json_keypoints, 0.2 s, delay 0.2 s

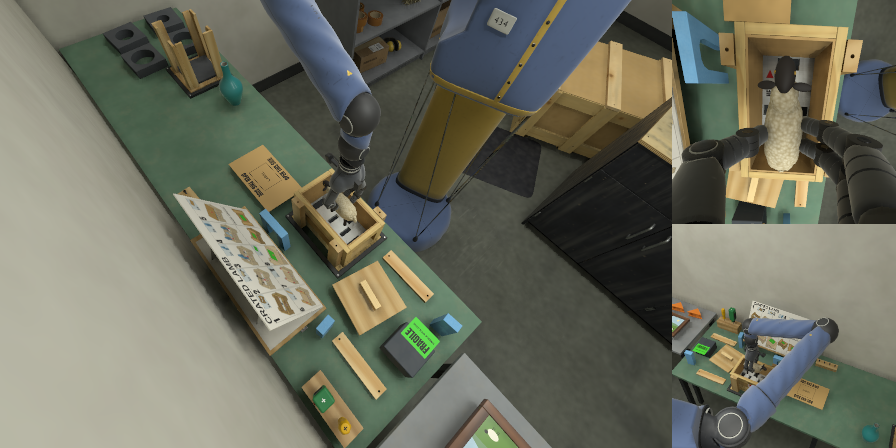R 667 -242 229, 2 -1 -100, -92 38 -3, 37, tips 0 -30 176, 15 30 178, -15 30 178. Base. Camera 1121 -85 1059, -40 -15 -90, -47 88 6
{"arm": {"points": [664.3, -240.5, 349.4, 693.5, -252.9, 230.1, 640.5, -230.9, 228.7], "thumb": [0.0, -29.9, 175.9], "index": [15.2, 29.8, 177.9], "middle": [-15.2, 30.2, 177.9]}, "base": [0.0, 0.0, 0.000]}

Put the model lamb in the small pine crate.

{"arm": {"points": [663.4, -240.3, 283.9, 686.2, -249.6, 164.5, 647.0, -233.4, 163.3], "thumb": [0.0, -9.8, 168.6], "index": [15.2, 13.1, 173.0], "middle": [-15.2, 13.4, 173.0]}}
